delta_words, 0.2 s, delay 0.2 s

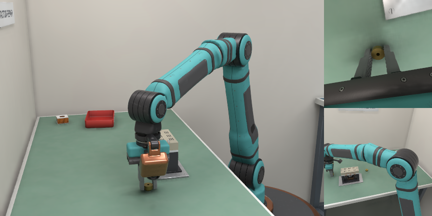R -40 482 983, 0 100 -1, 98 0 22, 25. Camera 1359, 0 26 97, 100 0 0

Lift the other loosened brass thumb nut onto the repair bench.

R down 2 near 1 tipaway 0 open 16
